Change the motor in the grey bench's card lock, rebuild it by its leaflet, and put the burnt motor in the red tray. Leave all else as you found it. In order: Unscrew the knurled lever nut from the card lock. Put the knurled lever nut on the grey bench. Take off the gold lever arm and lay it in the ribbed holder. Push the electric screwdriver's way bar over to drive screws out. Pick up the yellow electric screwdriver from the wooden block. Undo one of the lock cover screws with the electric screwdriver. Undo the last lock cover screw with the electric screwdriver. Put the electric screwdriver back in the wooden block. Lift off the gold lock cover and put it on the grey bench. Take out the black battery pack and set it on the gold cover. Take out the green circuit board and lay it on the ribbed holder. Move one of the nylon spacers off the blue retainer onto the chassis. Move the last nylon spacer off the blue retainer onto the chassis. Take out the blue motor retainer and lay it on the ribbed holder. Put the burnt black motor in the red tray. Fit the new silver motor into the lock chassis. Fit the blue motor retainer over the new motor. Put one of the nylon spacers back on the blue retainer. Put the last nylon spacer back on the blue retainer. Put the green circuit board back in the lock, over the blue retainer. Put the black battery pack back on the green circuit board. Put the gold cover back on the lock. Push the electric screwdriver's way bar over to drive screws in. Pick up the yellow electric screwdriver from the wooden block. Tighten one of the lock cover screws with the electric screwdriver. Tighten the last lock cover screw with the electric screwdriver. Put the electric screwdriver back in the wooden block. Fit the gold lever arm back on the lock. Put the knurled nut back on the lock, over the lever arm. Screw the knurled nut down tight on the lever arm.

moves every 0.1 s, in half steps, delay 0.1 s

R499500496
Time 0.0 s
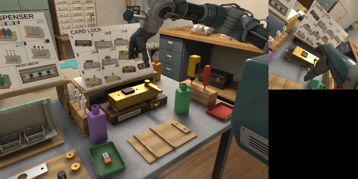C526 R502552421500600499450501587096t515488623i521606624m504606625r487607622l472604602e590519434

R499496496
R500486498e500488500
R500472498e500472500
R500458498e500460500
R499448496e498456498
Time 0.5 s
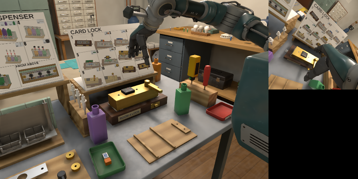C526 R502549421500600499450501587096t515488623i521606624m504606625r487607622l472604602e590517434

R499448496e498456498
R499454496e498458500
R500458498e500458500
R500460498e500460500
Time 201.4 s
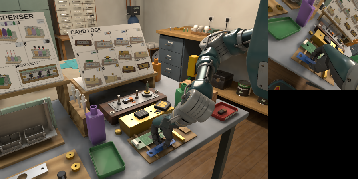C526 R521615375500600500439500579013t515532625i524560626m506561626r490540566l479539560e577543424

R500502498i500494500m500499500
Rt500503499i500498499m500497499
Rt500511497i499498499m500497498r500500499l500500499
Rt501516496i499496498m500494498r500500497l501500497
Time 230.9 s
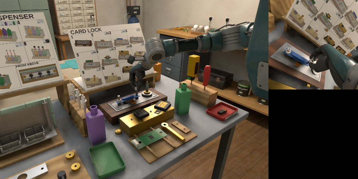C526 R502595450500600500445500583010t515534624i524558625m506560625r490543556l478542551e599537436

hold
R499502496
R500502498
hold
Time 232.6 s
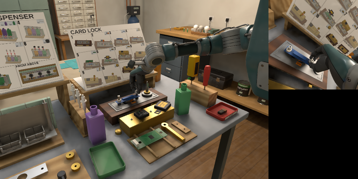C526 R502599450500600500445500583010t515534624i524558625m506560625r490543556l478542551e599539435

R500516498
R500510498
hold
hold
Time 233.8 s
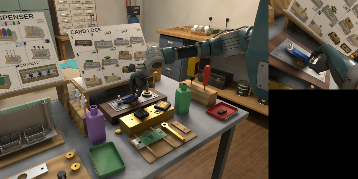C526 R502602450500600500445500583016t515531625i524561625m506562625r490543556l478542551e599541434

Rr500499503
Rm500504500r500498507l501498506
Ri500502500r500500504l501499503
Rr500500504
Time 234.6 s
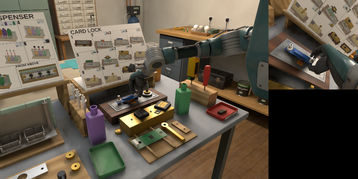C526 R502602450500600500445500583028t515525625i524568625m506568625r490541564l479539558e599541434

R500478498r500499501
R500474498e497484506
Rr500499501
hold
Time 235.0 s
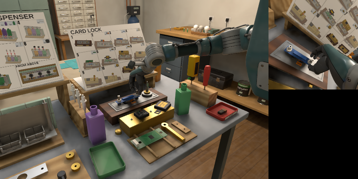C526 R502599450500600500445500583028t515525625i524568625m506568625r490541566l479539560e599540435

R499500496
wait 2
R501478490t500498500i500503500m500503500
R501460478t500492500i500508500m500508500
R505460447t500489500i500511500m500511500
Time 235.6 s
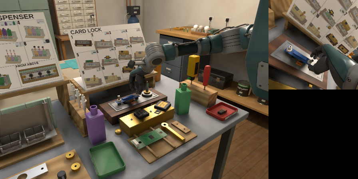C526 R502598449500600500445500583028t515525625i524568625m506569625r490540566l479539560e599539436

R509476414e496500499
R513496395e489510493
R512508390500502500500e482518488
R514516389e478526483
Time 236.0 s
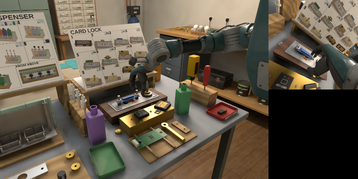C526 R503592435500600500445500583049t515515625i524579625m506579625r490540566l479539560e599538436

R512516390e473528479
R512516390e469530476
R511516388e462530471
R512516390500502498500e461532467
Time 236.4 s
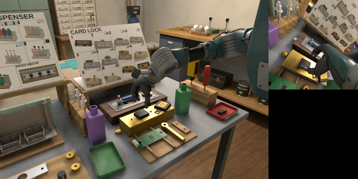C526 R506595412499600500445499584050t515514625i524579625m506580625r490540566l479539560e594544432

R512520394e461534463
R510536404e465538460
R508552422e475540461
R506558453e490534471
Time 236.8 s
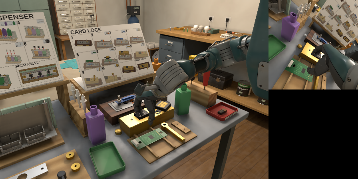C526 R508600391500600500446500584050t515514625i524579625m506580625r490540566l479539560e586551424

R503550479498500500500e502524484
R501530494
hold
hold
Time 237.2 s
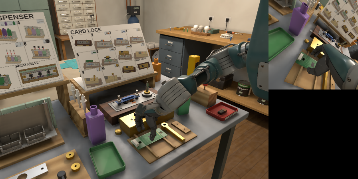C526 R509610385500600500446500584050t515514625i524579625m506580625r490540566l479539560e585557420

hold
R500512498
R500524498
R502526498
R500520498
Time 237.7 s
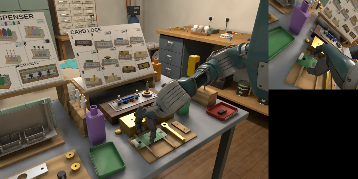C526 R509612385500600500446500584050t515514625i524579625m506580625r490540566l479539560e585558419

R500510498
hold
R500500498
hold
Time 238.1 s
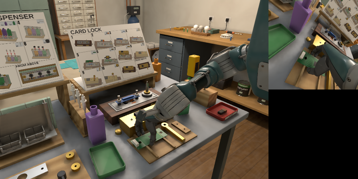C526 R509615385500600500446500584050t515514625i524579625m506580625r490540566l479539560e585559418

Rt500505500i499497500m500497500
Rt500510500i499492500m500491500
Rt500513500i500488500m500488500
Rt500512500i500488500m500500499
Rt500502499m500500499
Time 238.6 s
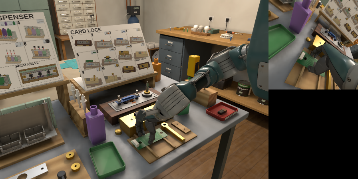C526 R509615385500600500446500584037t515520625i524571626m506574626r490540566l479539560e585559418

Rt501509498i499498499m500495498r500500499l500500499
Rt502517496i499494498m500490498r500500497l501500497
Rt503523494i498491497m500488497
Rr500500497
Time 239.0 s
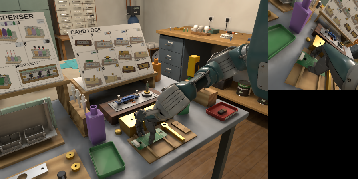C526 R509615385500600500446500584037t514521625i524571626m506574625r490540564l479539558e585559418

Rr500500497l501501497
R502500498
Rr500500497
R500502498r500501497l500500498
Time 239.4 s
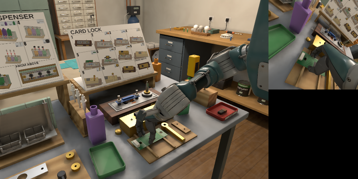C526 R509615385500600500446500584037t514521625i523571625m507574625r490540561l479540555e585559418

hold
Rr500501497l500500498
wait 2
Rt503523494r500501499l500501499
hold
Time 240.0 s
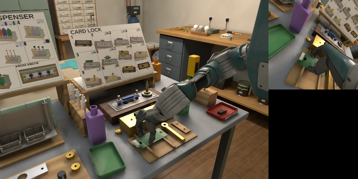C526 R509615385500600500446500584037t514521625i523571625m507574625r490542557l478541552e585559418

hold
R500492498r499501499l500501499
R500486498
R500480498
R500480498
R500478498
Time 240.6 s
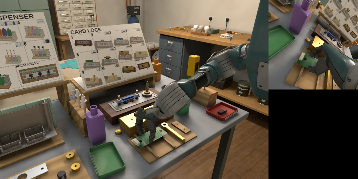C526 R509613385500600500446500584037t514521625i523571625m507574625r489543556l478542551e585558419

R502480498
hold
R500496498
hold
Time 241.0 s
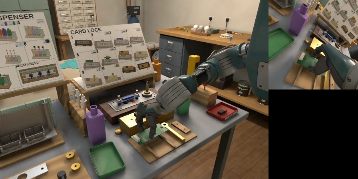C526 R509609385500600500446500584036t514521625i523571625m507575626r489543556l478542551e585557419

hold
hold
Rt500496501i501504501m500503501r500500502l500499501
Rt498481505i501512502m500511503r500499504l500499503
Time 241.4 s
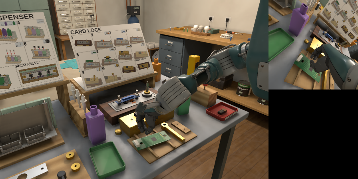C526 R509609385500600500446500584004t517543619i522562623m506563622r489543556l478542551e585557419

Rt498473505i501516502m500516503r500499506l501497506
Rt499477503i501513501m500513502l501498507
Rl501499505
Rr500500502
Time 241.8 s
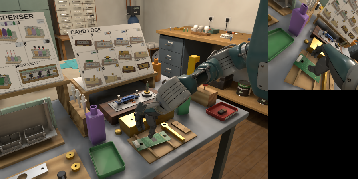C526 R509609385500600500446500584042t515519624i523577625m506577625r490541562l478539556e585557419

Rm500501500r500500502l500500501
hold
Rr500500502
hold
Rr500499501
hold
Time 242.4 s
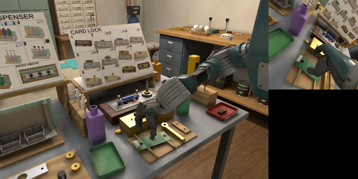C526 R509609385500600500446500584051t515514624i524579625m506580625r490541565l478539559e585557419

Rr500499501
hold
R500498498
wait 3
Re489480508
Re474452520
Re463430525
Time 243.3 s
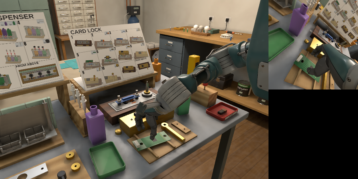C526 R509609385500600500446500584051t515514624i524579625m506580625r490540566l478539559e584556420

R502500498e458422522
R504500497500500498500e458418516
Re457418508
Re456416502
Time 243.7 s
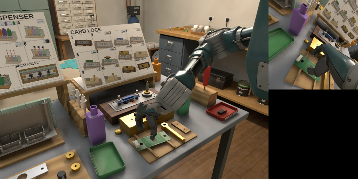C526 R509609385500600500446500584051t515514624i524579625m506580625r490540566l478539559e576541424

R502500500e455416494
Re461422491
R502500500500502498500
hold
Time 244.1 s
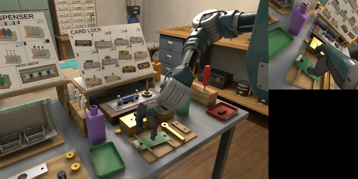C526 R509609385499600500446500584051t515514624i524579625m506580625r490540566l478539559e567524424

hold
R500498498
hold
R501500494500502500500
R507500489500510500500e504524497
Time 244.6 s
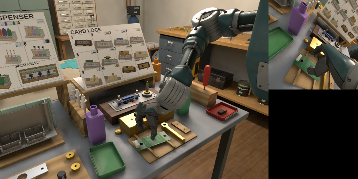C526 R509609385500600500447500585051t515514624i524579625m506580625r490540566l478539559e566522423

R510502485500516500500e507544495
R508506485502520500500e507552491
R507510489502516500500e503540490
hold
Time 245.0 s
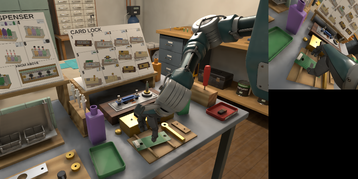C526 R510609382500600500455500589051t515514624i524579625m506580625r490540566l478539559e567530422

R502502498500502500500
hold
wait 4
R500502498
hold
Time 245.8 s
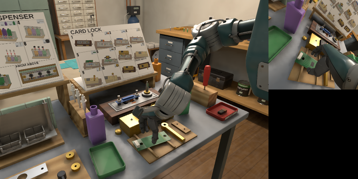C526 R511610382500600500459500591051t515514624i524579625m506580625r490540566l478539559e567532421

hold
hold
R498510498500502502500e510524499
R496522499e516542496
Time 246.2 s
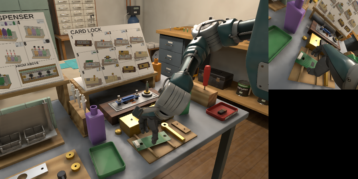C526 R511611382500600500459500591051t515514624i524579625m506580625r490540566l478539559e567532421

R498526498e515544494
R500520498e514530496
Re508518497
hold
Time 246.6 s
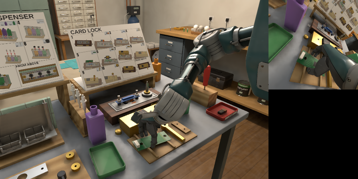C526 R510615382500600500460500591051t515514624i524579625m506580625r490540566l478539559e570540420

R500500498
hold
Rt500503500i500497500m500497500
Rt500509500i500492500m500492500
R502500498t500512500i500488500m500488500
R502502498t500504500i499499500m500499500
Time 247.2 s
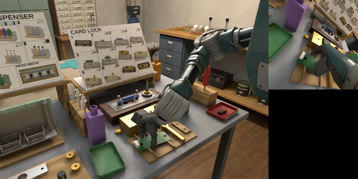C526 R510615382500600500460500591046t515516624i524576625m506577626r490540566l478539559e570541420

Rt500506499i499500499m500499498r500500498l501501499
Rr500500497l501501498
R500504498
R500502500t501504500i500499500m500499500r500500497l500500498
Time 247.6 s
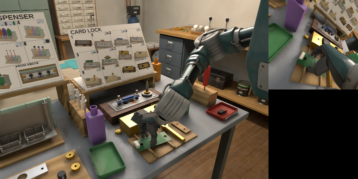C526 R510615382500600500459500591040t515520624i523575625m506575624r490540564l479539558e570541420

Rt501505499l500500498
Rt501506499i500498500m500498500r500501498
Rt501507499i500497500r500501498l500501498
R502502498t501508499m500497500r500501498
Rt501509499i500496500r500501498
Rt501510498m499496499r500501498l501500499
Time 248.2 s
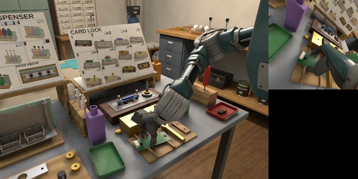C526 R510615382500600500460500591039t515521624i524574625m507575625r490541561l478540555e570541420

Rt501511498m499495499l501500499
Rt501512497i499496499m499494498r500500498l500501498
Rt501513497
R500500498i499495499r500501499
Rt501509499i500498500m500496499r500500501l501499501e504508499
Rt500499500i500503500m500501500r500499504l500499502
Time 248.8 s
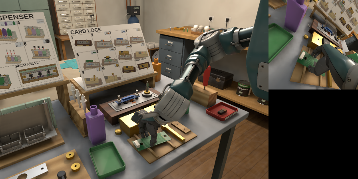C526 R510615382500600500459500591038t515521624i523573625m506576625r490542558l478541552e570541420

R502502500t500493501i501506501m501504501l500499504
Rt500492501i501507501r500497504l500499503e506508499
Rt500491501i501506501r500498504
Rt500493500i500502500m500501500l500500502
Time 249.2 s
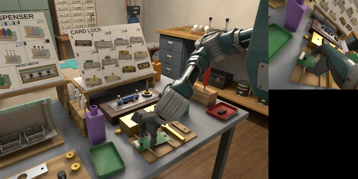C526 R510615382500600500459500591047t515517625i524579626m507579625r490540562l478540556e571542420

Rt500494500
Rr500501501l501500502
Ri500499500r500501501
Rr500501501e508514499
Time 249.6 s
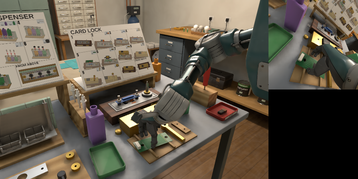C526 R510615382500600500460500591053t515512625i524580626m506580625r490539565l478540558e572542420

R500500498l500500501e512520498
R500498498t501499500e512522496
R499490496t501500500l500499501e510514499
R499480496e510510501
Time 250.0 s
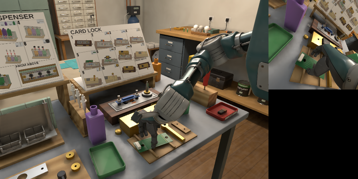C526 R510615382500600500460500591053t515511625i524580626m506580625r490540566l479540559e573545420

R500476498t500502500e508508501
R500478500e508508503
R500486500t500502500
R500494498
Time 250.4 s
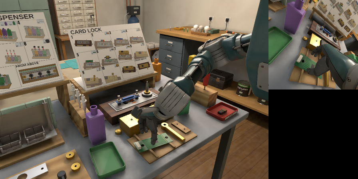C526 R510610382500600500460500591052t515512625i524580626m506580625r490540566l479539560e575547420

hold
hold
R505510489e509522491
R510520483500502500500e516542482
R508524485e518544482
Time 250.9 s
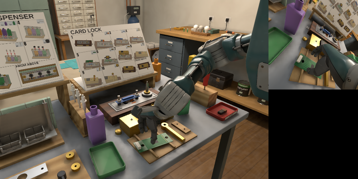C526 R510611381500600500460500591051t515513625i524580626m506580625r490540566l479539560e576549419

R503522494e513530488
R500514498e507516493
hold
hold
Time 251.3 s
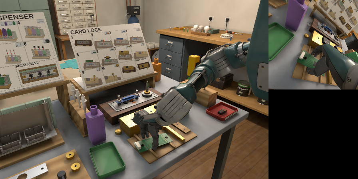C526 R511615380500600500460500592051t515513625i524580626m506580625r490540566l479539560e578556417

hold
R502500498t500505500i500494500m500494500
Rt500511500i500488500m500489500
Rt499512500i500487500m500488500
Rt500512500i500493500m500501500
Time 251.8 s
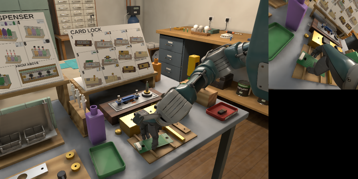C526 R511615380500600500460500592039t515518625i524572626m507573626r490540566l479539560e579556416

Rt500504499i499498499m500498499
Rt501512497i499495498m500494498r500500498l500501498
Rt502519495i498490497m499489497r500500497l501500497
Rt502522494i499489497m499488496l501501497
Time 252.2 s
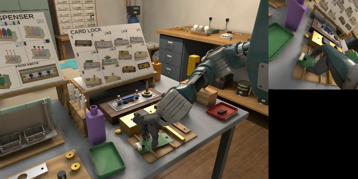C526 R511615380500600500460500592037t514519625i524570626m507573625r490540565l478539559e579556417

Rr500500497l501501497
Ri499489497r500500497
Rl500500498
Rr500500497l500500498
hold
Rr500501497l500501498
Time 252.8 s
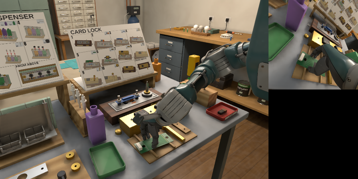C526 R511615380500600500460500592037t514519624i524569625m506573625r490540560l479540554e579556416

hold
hold
Rr500501499l500501498
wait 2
R500492498r499501499
R500486498
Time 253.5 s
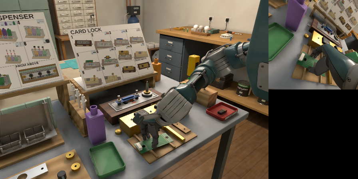C526 R511615380500600500460500592037t514519624i524569625m506573625r490542557l478542551e579556416

R500480498
R500480498
R500478498
R500480498
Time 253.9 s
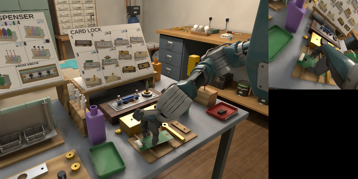C526 R511611380500600500460500592037t513519624i524569625m506573625r490542556l478542551e578555417

R502488498
hold
R500498498
hold
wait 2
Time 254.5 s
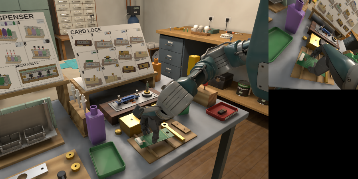C526 R511609379500600500460500592037t513519624i524569625m506573625r490542556l478542551e578554417

R495484511
R488468528500498500500
R477458553500496500500e508462531
R467462575500496500500e513454537
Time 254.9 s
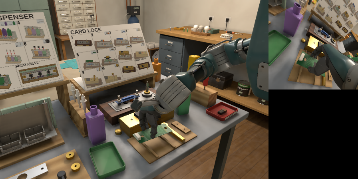C526 R510605383500600500460501591037t513519624i524569625m506573625r490542556l478542551e578552419

R461464588502496502500e517454538
R460468592502494502500e519458534
R460470592500492500500e516462528
R458470594500494500500e515464524
